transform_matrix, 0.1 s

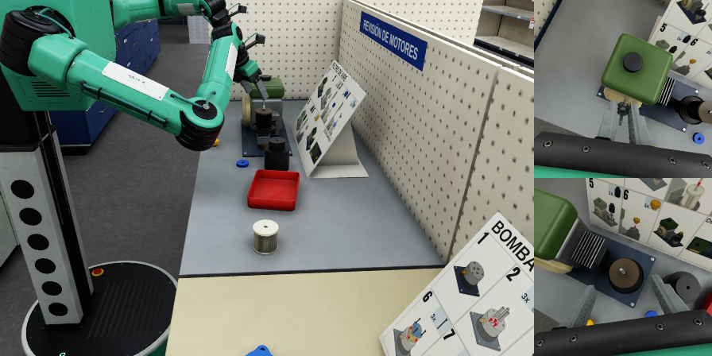R 582 102 213, 41 29 -86, 56 -83 -1, 79. L 533 339 266, 42 8 -90, 23 -97 2, 16. Base. Camera 526 -1236 614, 6 88 -47, 100 -7 1
right matrix: 0.716 0.562 0.413 0.582 0.483 -0.827 0.288 0.102 0.503 -0.007 -0.864 0.213; gripper: 0.079
left matrix: 0.876 0.232 0.423 0.533 0.216 -0.973 0.084 0.339 0.431 0.018 -0.902 0.266; gripper: 0.016
base: 0.000 0.000 0.000

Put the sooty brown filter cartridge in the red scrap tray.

right matrix: 0.714 0.563 0.416 0.585 0.482 -0.826 0.292 0.103 0.509 -0.008 -0.861 0.211
left matrix: 0.875 0.232 0.426 0.533 0.217 -0.973 0.084 0.338 0.434 0.019 -0.901 0.267; gripper: 0.000
base: 0.000 0.000 0.001
